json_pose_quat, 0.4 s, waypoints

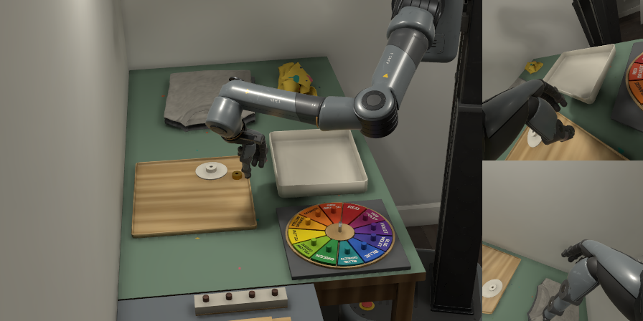R 588 92 488, 0 0 -100, 100 0 0, 96, tips 17 -13 122, 29 106 123, 6 107 125, -18 107 121. L 451 351 102, -1 0 -100, 29 96 0, 41, tips 17 -18 124, 26 -75 124, 6 -76 125, -13 -40 67. Base. Camera 129 2055 1189, 17 -83 -52, -98 -18 -3
{"right": {"position": [0.588, 0.092, 0.488], "rotation": [0.000, 0.707, 0.707, 0.000], "gripper": 0.096, "thumb": [0.017, -0.013, 0.122], "index": [0.029, 0.106, 0.123], "middle": [0.006, 0.107, 0.125], "ring": [-0.018, 0.107, 0.121]}, "left": {"position": [0.451, 0.351, 0.102], "rotation": [0.003, -0.149, -0.989, 0.000], "gripper": 0.041, "thumb": [0.017, -0.018, 0.124], "index": [0.026, -0.075, 0.124], "middle": [0.006, -0.076, 0.125], "ring": [-0.013, -0.040, 0.067]}, "base": [0.000, 0.000, 0.000]}

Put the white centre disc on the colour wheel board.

{"right": {"position": [0.588, 0.091, 0.488]}, "left": {"position": [0.579, 0.246, 0.079], "rotation": [0.000, -0.060, -0.998, -0.003], "middle": [0.006, -0.075, 0.125], "ring": [-0.013, -0.040, 0.066]}}
